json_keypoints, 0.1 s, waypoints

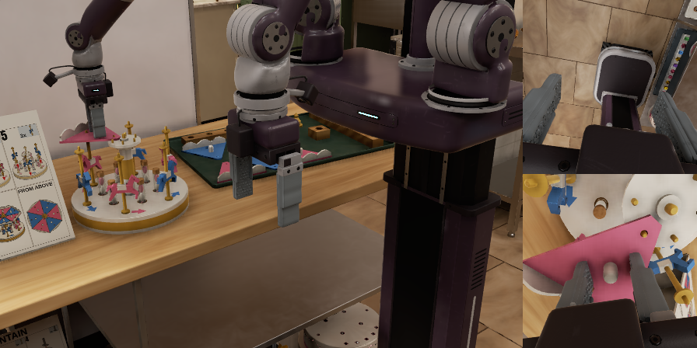R 391 -589 993, 0 0 -100, 17 99 0, 40. L 440 168 1107, 0 0 -100, 0 -100 0, 94. Base. Camera 864 768 1466, -53 -75 -40, -81 58 -2
{"right": {"points": [391.1, -589.4, 1113.0, 385.8, -618.7, 992.9, 395.7, -559.7, 993.0]}, "left": {"points": [439.8, 167.3, 1227.1, 439.5, 110.5, 1107.0, 439.5, 224.5, 1107.2]}, "base": [0.0, 0.0, 0.000]}

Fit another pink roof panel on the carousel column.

{"right": {"points": [391.2, -588.5, 1119.5, 386.4, -618.0, 999.5, 395.7, -559.0, 999.5]}, "left": {"points": [439.3, 167.4, 1227.2, 439.1, 110.5, 1107.2, 439.1, 224.5, 1107.3]}, "base": [0.6, 0.0, 0.000]}
